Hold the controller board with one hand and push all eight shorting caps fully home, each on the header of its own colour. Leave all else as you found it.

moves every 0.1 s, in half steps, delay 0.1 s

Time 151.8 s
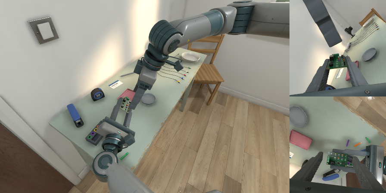C544 R489596348466594504490501401083e585528390 L480606354510500600578563492044e541604235

hold
R495504497
R487514497
R477524497
R473530498
R473530500
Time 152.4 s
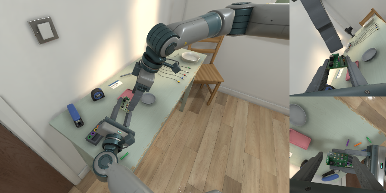C544 R487599348466594504490501401083e582530388 L480606354510500600578563493044e542604235

R477526499
R484520499
R487516499
R492510500
hold
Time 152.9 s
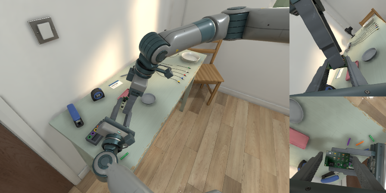C544 R483604348466594504490501401083e580532386 L480606354510500600578563493044e542604235

hold
hold
R502498498500500500460
R502498498500498500460
R502498498500500500460
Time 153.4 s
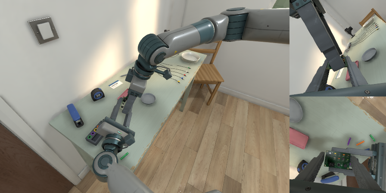C544 R482605348466594504490501401069e580533386 L480606354510500600578563493044e542604235

R502498498500500500490
R502498498500500500490
R502498498500500500490
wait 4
L502498498500500500531
hold
hold
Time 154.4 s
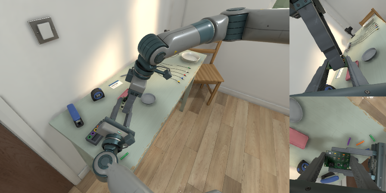C544 R482605348466594504490500401069e580533386 L480606354510500600578563492075e542604235

hold
R508488498
R522472497
R535464499498508500500
R540468504492520500500
R539484510484540499500 L501496487500500500504
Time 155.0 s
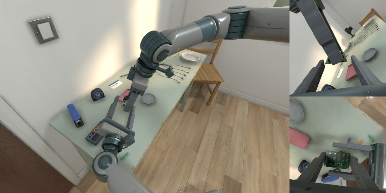C544 R485601348466594504488500401069e583531388 L480606354510500600578563492075e542604235

R536498515476560501500 L499498467
R533512520472576502500 L497498447500500500504
R531518522470584502500 L496498431
R531522522467586501500 L496498425500500500504
R531524522467586501500 L496496423
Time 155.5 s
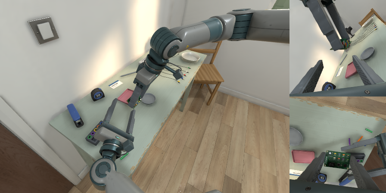C544 R492602352466594503444483419069e590536392 L479606346509501600578563492087e543607228

R531526522467586501500 L497498429502500500503
R530528524467588501500 L497496437
R530530524467588501500 L498498451
R532532524467586501500 L499498467
R532534524469586500500 L500498482
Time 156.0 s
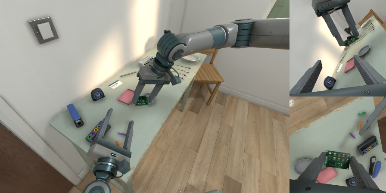C544 R499608357467594502409469473069e599545393 L478606333509500600578563493090e544609220

R532536524469586500500
R532536524469588500500
R532538524469588500500
R532542524469588500500
R532544524469586500500
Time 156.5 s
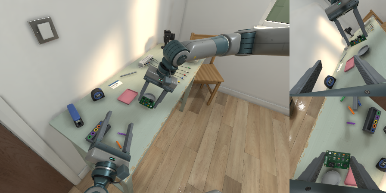C544 R505616362467595501413469538069e607554393 L478606332509500600578562493090e544609219

R532544524469586500500
R532546524469588500500
R531548522467588501500
R530548524469588498500
R530550524471584498500
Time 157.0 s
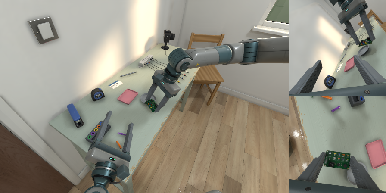C544 R511626368467594500454484587069e616563391 L478606332509500600578563493090e544609219

R527552521473578500500
R522554516480560500500
R514550509488536501500
R507540503
R502528500
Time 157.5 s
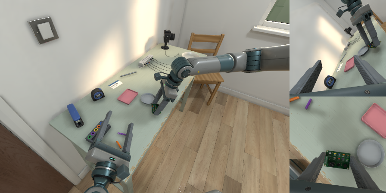C544 R516637371467595499496500600069e621570388 L478606332509500600578563493090e544609219

hold
hold
hold
R502498498500500500500
hold
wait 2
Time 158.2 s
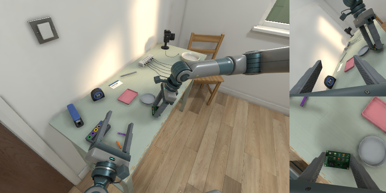C544 R516640372467595499497500600069e622571387 L478606332509500600578563493090e544609219

hold
R499498496
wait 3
R502504498
R502510498
R502514498500500498500
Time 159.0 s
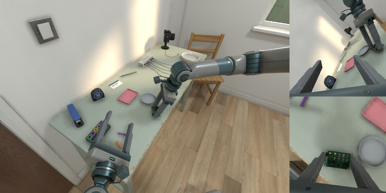C544 R516641371467595499497500600069e621571387 L478606332509500600578563493090e544609219

R502512498
R502510498
R502506498
R502504498
hold
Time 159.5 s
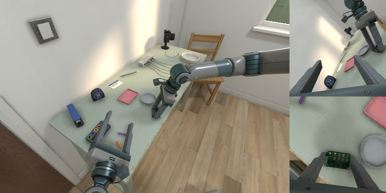C544 R516643371468595499497500600069e621572386 L478606332509500600578563493090e544609219

R500500498
R500500498500500500514
hold
R502498498
R502496498
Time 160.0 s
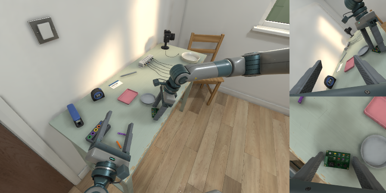C544 R516643371468595499497500600083e621572386 L478606332509500600578563493090e544609219

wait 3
R502478498
R502456498500500502505
R500428498
R502412498500500500511
R502392498
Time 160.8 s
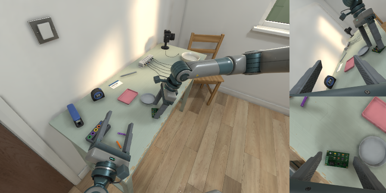C544 R516636371467595499497500600096e621569389 L478606332509500600578563493090e544609219

R502382498500500498504
R502394498
R501416496
R502448498500500500500
R500470498
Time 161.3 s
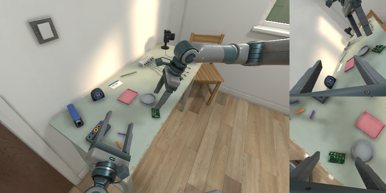C544 R516616371468595499498500600100e619561393 L478606332509500600578563493090e544609219

hold
R500492498
R502496498
hold
hold
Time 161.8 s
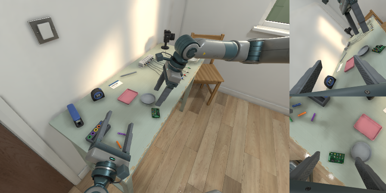C544 R516613371468595499498500600100e619561393 L478606332509500600578563493090e544609219

hold
hold
hold
hold
hold
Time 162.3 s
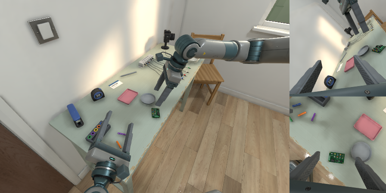C544 R516613371468595499498500600100e619561393 L478606332509500600578563493090e544609219

hold
hold
hold
hold
hold
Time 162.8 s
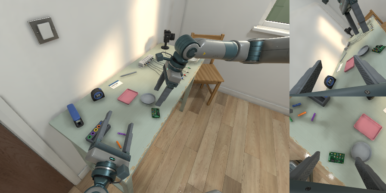C544 R516613371468595499498500600100e619561393 L478606332509500600578563493090e544609219

done
